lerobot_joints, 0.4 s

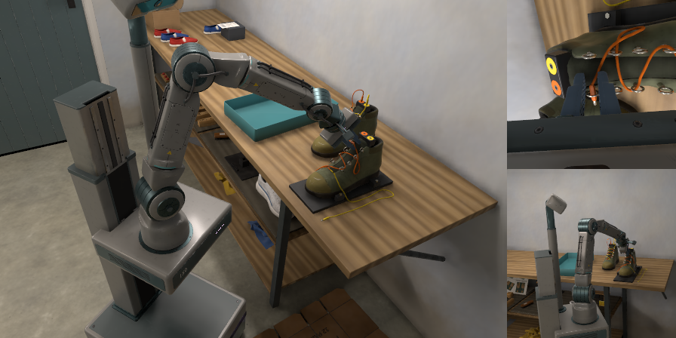R joints -62 13 -21 104 26 22 59, 482 430 163, 44 53 -73, -41 -61 -68, 14. Torso joints 375. Base. Camera 645 -578 820, -35 70 -62, 88 48 4
{"j1.pos": -62.0, "j2.pos": 13.4, "j3.pos": -21.1, "j4.pos": 103.9, "j5.pos": 25.6, "j6.pos": 22.0, "j7.pos": 58.6, "grip.pos": 13, "t1.pos": 375.2, "forward.pos": 0.0, "left.pos": 0.0, "turn_left.pos": 0.0}

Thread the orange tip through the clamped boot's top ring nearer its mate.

{"j1.pos": -63.7, "j2.pos": 12.2, "j3.pos": -22.4, "j4.pos": 102.7, "j5.pos": 22.7, "j6.pos": 26.8, "j7.pos": 61.4, "grip.pos": 13, "t1.pos": 375.2, "forward.pos": 0.0, "left.pos": 0.0, "turn_left.pos": 0.0}
